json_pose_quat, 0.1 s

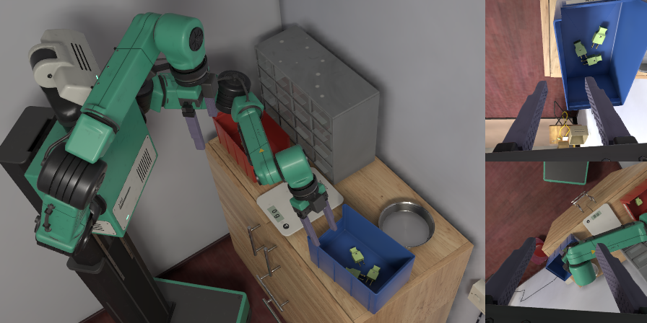R 330 27 579, 0 0 -100, 0 100 0, 80. L 555 46 199, 31 -20 -93, 58 81 2, 50. Camera 685 -655 1356, -26 59 -76, 96 23 -14
{"right": {"position": [0.330, 0.027, 0.579], "rotation": [0.001, 0.000, -1.000, 0.001], "gripper": 0.080}, "left": {"position": [0.555, 0.046, 0.199], "rotation": [0.181, 0.303, 0.934, -0.049], "gripper": 0.050}}

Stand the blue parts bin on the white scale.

{"right": {"rotation": [0.000, 0.000, -1.000, 0.000]}, "left": {"position": [0.574, 0.025, 0.172], "rotation": [0.186, 0.303, 0.933, -0.049]}}
